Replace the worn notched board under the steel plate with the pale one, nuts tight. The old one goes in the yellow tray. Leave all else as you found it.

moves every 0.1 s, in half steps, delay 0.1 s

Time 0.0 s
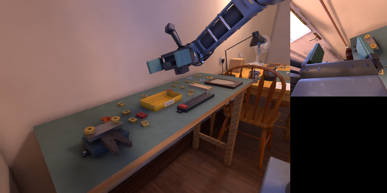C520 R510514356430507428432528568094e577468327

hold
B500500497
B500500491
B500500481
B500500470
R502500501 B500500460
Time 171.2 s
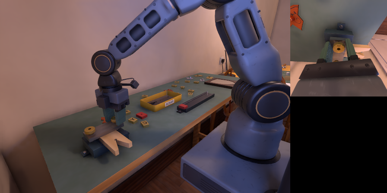C520 R472561363500600500590500456039e544470354

R500500500500384500500
R500500500498384499500
R502498501498388499478
R500500500498410499500
R500500500500440500500
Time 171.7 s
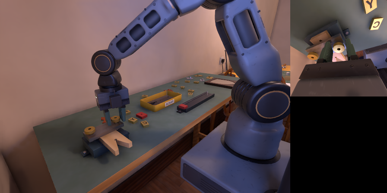C520 R472561363500600500585500553038e544470354

R500500500500468500500
hold
hold
hold
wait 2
R500500500500520500500
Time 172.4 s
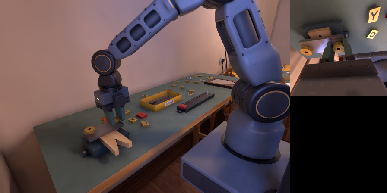C520 R472561363500600500573500569028e544470354

R500500500500544500500
R500500500500576500500
R500500500502600501500
R500500500502612501500
R500500500502614501500
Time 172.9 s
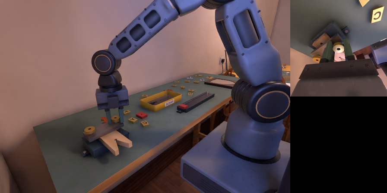C520 R472561363500600500599500516028e544470354

R500500500502616501500
R500500500503616499500
R500500500503616499500
R500500500503616499500
R500500500502618501500
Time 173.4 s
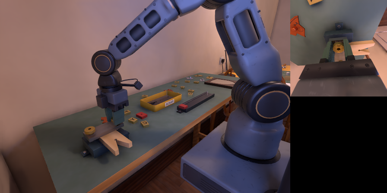C520 R472561363500600500564500424028e544470354

R500500500503616502500
R500500500504616500500
R500500500503616499500
R500500500503616499500
R500500500503616499500
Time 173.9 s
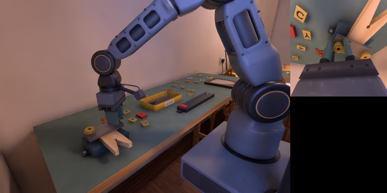C520 R472561363501600500467500406028e544470354

R500500500504616500500
R500500500504616500500
R500500500503616499500
R500500500501616498500
R500500500503618499500
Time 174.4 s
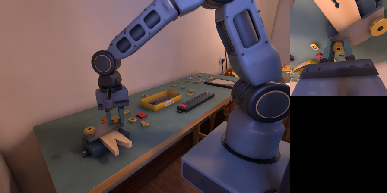C520 R472561363500600500402500481028e544470354

R500500500503616499500
R500500500501616498500
R500500500501616498500
R500500500503616499500
R500500500503612499510
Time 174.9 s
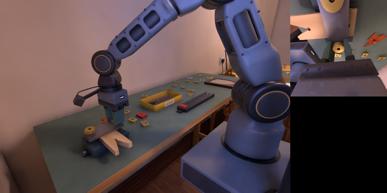C520 R472561363501600500434500575028e544470355

R500500500502590501500
R500500500502558501500
R500500500500512500500
R500500500500470500500
R500500500500432500500
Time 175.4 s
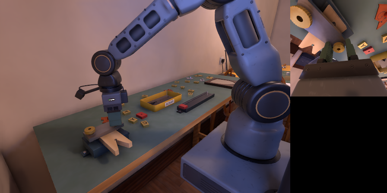C520 R472561363500600500478500598038e544470355

R500500500498406499500
R500500500498392499500
R500500500498392499500
R500500500498392499500
R500500500498392499500
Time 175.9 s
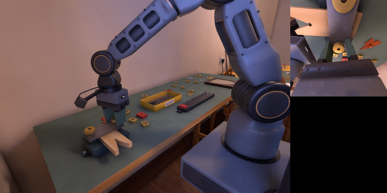C520 R472561363501600500412501547038e544470354

R502500501498392499500
R502500501497392501500
R500500500497392501500
R500500500500392500500
R500498500500392500500
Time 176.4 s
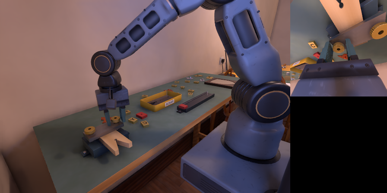C520 R472561363501600500411501454038e544470354

R500500500498390499500
R499500502498392499500
R500500500498392499500
R500500500498392499500
R500500500498392499500
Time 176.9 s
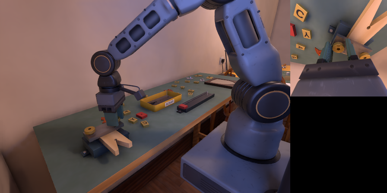C520 R472561363501600501488501401038e544470354

R500500500497390501500
R500500500499390502500
R502500501500392500500
R500500500498392499500
R500498500498392499500
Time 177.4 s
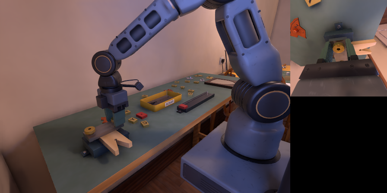C520 R472561363500600501576501435038e544470354

R500500500498392499500
R500500500500392500500
R500500500498392499500
R500500500498390499500
R500500500497392501500
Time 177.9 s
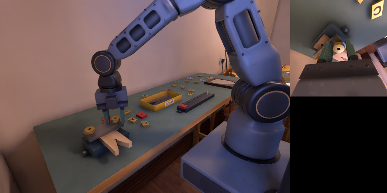C520 R472561363500600500597500526038e544470354

R500500500497392501500
R502498501500396500478
R500500500500414500500
R500500500498440499500
R500500500498468499500
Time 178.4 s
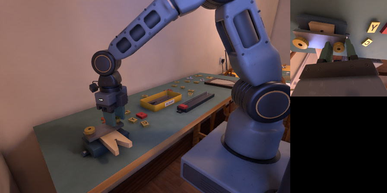C520 R472561363500600500543500590038e544470354

hold
hold
hold
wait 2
R500500500502520501500
R500500500502544501500
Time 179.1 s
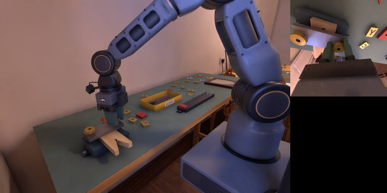C520 R472561363501600500536500593029e544470355

R500500500502574501500
R500500500502598501500
R500500500502610501500
R500500500502614501500
R500500500503614499500
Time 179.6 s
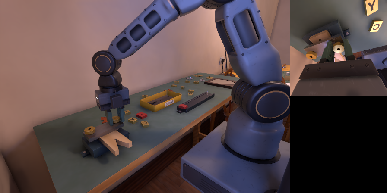C520 R472561363500600500591500541029e544470354

R500500500503614499500
R500500500503616499500
R500500500502616501500
R500500500502614501500
R500500500502614501500
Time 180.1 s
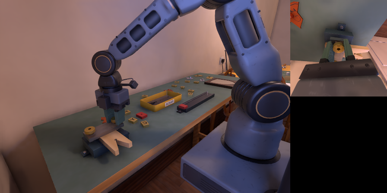C520 R472561363500600501582500443029e544470354

R500500500502614501500
R500500500502614501500
R500500500503616499500
R500500500503614499500
R500500500504614500500
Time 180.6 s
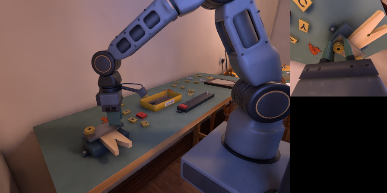C520 R472561363501600500494500400029e544470354

R500500500504612500500
R500500500503592499500
R500500500503572499500
R500500500503562499500
R500500500503560499500
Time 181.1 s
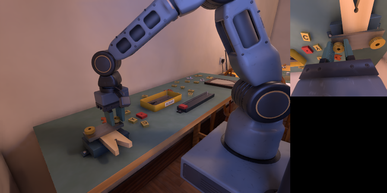C520 R472561363500600500423500437029e544470354

R500500500501560498500
R500500500501560498500
R500500500501558498500
R500500500501558498500
R500500500501560498500
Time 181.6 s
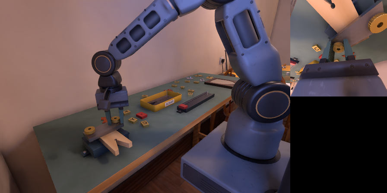C520 R472561363500600500401500485029e544470354

R500500500501560498500
R500500500501560498500
R500500500501560498500
R500500500501560498500
R500500500501558498500
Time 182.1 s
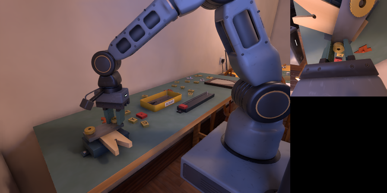C520 R472561363500600500407500536029e544470355

R500500500500546500500
R500500500500530500500
R500500500500524500500
R500500500500500500500
hold
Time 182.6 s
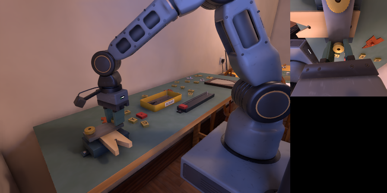C520 R472561363500600500422500562029e544470355

hold
hold
hold
R500500500500522500500
R500500500500548500500
R500500500500566500500
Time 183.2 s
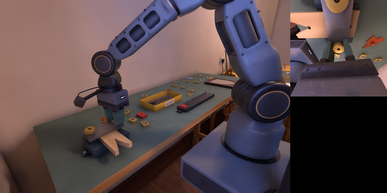C520 R471561363500600500425500567029e544470354

R500500500500570500500
R502500501500570500500
R502500501501564498515
R500500500501540498500
R498500499500516500500
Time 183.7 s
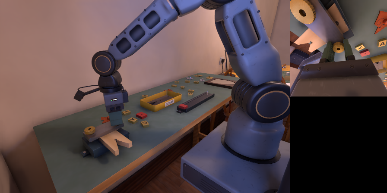C520 R472561363500600500472500596029e544470355

hold
R500500500
hold
hold
hold
R500484500500492500500
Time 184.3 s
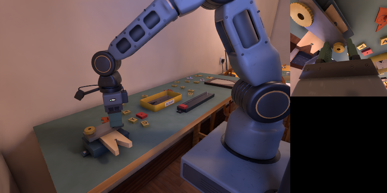C520 R472561363500600500476500597045e544470355

R498470499500482500500
R491466492500458500500
R482476484500434500500
R473488475498414499500
R468496471498402499500
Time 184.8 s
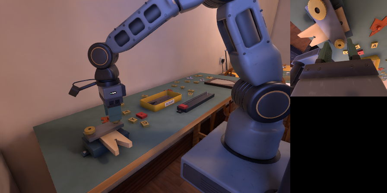C520 R470556361500600500449500586045e545469354

R466500468497398501500
R464500467499396502500
R464500467499398502500
R466502470500400500500
R470504472498410499500
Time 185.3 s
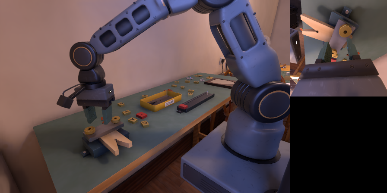C520 R461555353500600500401500514045e539473351

R474506477498422499500
R483514485497440501500
R491522492499454502500
R498524496500474500500
R500524500500488500472
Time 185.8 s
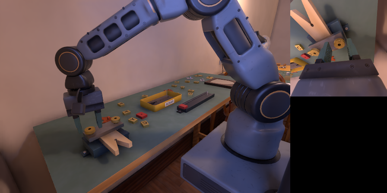C520 R455558348500600500412500452045e533476350

hold
R502506501
hold
hold
R502500501
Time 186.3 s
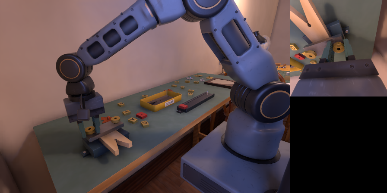C520 R455561348500600500415500447029e532477350

hold
hold
R502500501500524500500
R502500501500546500500
R502500501501558498500
R502500501501558498500
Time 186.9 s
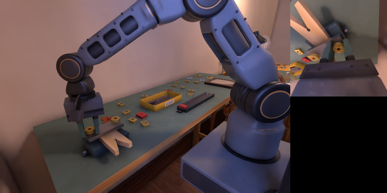C520 R455561347500600499407500464029e532477350

R500500500500498500500
hold
hold
hold
hold
R500500500500522500500
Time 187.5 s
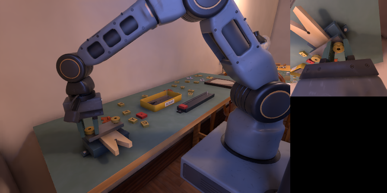C520 R455561348500600499405500469028e532477350

R500500500500550500500
R500500500500566500500
R502500501501570498500
R502500501501568498500
R502500501501564498515
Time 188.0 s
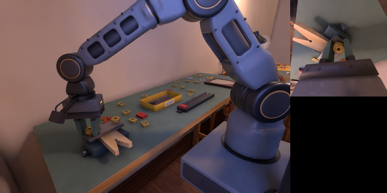C520 R455561347500600499400500507030e532477350

R502500501500542500500
hold
hold
hold
hold
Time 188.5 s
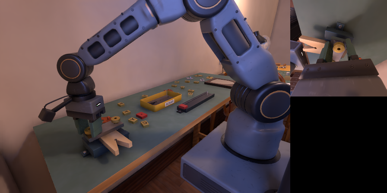C520 R455561348500600499407500537044e532477350

hold
hold
R498480499
R498460499497500501540
R504436498487500506540
R512424496472500511540
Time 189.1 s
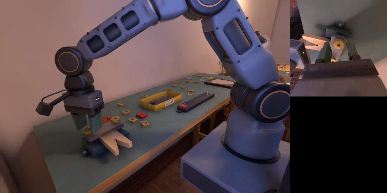C520 R455556347499600498407500537045e533476350

R530416493457500516540
R545420492448500520540
R554426493447502522535
R555436494453502520500
R549450492460500516500
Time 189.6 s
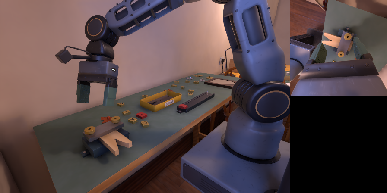C520 R465536346483590460407499537082e551467354

R541460494469500512500
R530470497480500506500
R522480499489500503500
R512490500
hold
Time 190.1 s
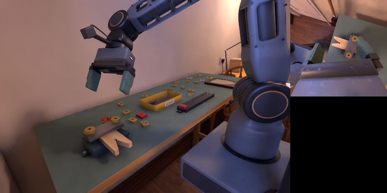C520 R473527345476579443407499537094e563463354

hold
hold
hold
hold
hold
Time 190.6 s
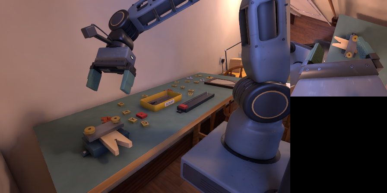C520 R474527345477579443407499537094e563463354

hold
hold
hold
hold
hold
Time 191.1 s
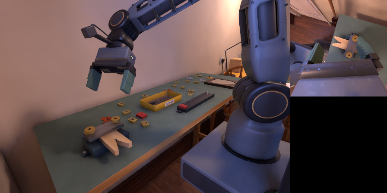C520 R474527345477579443407499537094e563463354

done
